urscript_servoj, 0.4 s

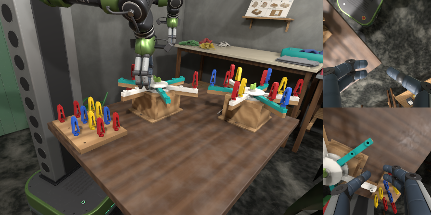R joints -14 2 83 38 -84 86, 453 -63 154, 5 -4 -100, 24 -97 5, 26, tips 0 -22 145, 12 21 146, -12 20 146. L joints 32 -13 106 -40 -91 -95, 303 441 206, 0 0 -100, -47 88 0, 37, tips 0 28 130, 12 -27 131, -12 -26 131. Torso joints 833. Base. Camera 770 -590 354, -40 82 -42, 89 46 5
servoj([-0.2518, 0.0365, 1.4547, 0.6550, -1.4719, 1.5022]) # right
rq_move(202) # right
set_thumb([0.000, -0.022, 0.145]) # right
set_index([0.012, 0.021, 0.146]) # right
set_middle([-0.012, 0.020, 0.146]) # right
servoj([0.5525, -0.2197, 1.8584, -0.6960, -1.5799, -1.6652]) # left
rq_move(179) # left
set_thumb([0.000, 0.028, 0.130]) # left
set_index([0.012, -0.027, 0.131]) # left
set_middle([-0.012, -0.026, 0.131]) # left
set_torso([0.833])
set_base([0.000, 0.000, 0.0000])

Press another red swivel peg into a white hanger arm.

servoj([0.0084, -0.0532, 1.4570, 0.5674, -1.7989, 0.9688]) # right
rq_move(203) # right
set_thumb([0.000, -0.023, 0.145]) # right
set_index([0.012, 0.022, 0.146]) # right
servoj([0.5516, -0.2191, 1.8571, -0.6967, -1.5799, -1.6642]) # left
set_base([0.000, 0.000, -0.0002])
